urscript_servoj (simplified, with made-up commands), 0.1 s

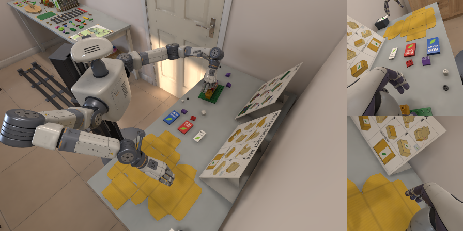R joints 0 137 -13 124 102 -24 38, 463 -377 130, 0 0 -100, 100 0 0, 96, tips 15 -12 123, 21 106 124, 4 106 125, -13 107 122, -28 104 102. L joints 83 44 -67 67 116 -96 -58, 579 255 104, -18 -1 -98, -3 100 0, 46, tips 16 -16 124, 23 -78 125, 6 -77 126, -10 -40 66, -21 -39 59. Torso joints 501. Base. Camera 614 -660 930, -16 61 -78, 97 24 -2
right: servoj([-0.0016, 2.3893, -0.2191, 2.1707, 1.7785, -0.4215, 0.6662])
right: rq_move(0)
right: set_thumb([0.015, -0.012, 0.123])
right: set_index([0.021, 0.106, 0.124])
right: set_middle([0.004, 0.106, 0.125])
right: set_ring([-0.013, 0.107, 0.122])
right: set_little([-0.028, 0.104, 0.102])
left: servoj([1.4518, 0.7714, -1.1774, 1.1638, 2.0259, -1.6745, -1.0068])
left: rq_move(133)
left: set_thumb([0.016, -0.016, 0.124])
left: set_index([0.023, -0.078, 0.125])
left: set_middle([0.006, -0.077, 0.126])
left: set_ring([-0.010, -0.040, 0.066])
left: set_little([-0.021, -0.039, 0.059])
set_torso([0.501])
set_base([0.000, 0.000, 0.0000])

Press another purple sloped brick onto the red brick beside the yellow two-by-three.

right: servoj([-0.0004, 2.3890, -0.2197, 2.1709, 1.7786, -0.4213, 0.6653])
left: servoj([1.4437, 0.7122, -1.1683, 1.1737, 2.0274, -1.7756, -1.1877])
left: set_middle([0.006, -0.077, 0.125])
set_base([0.000, 0.000, 0.0001])
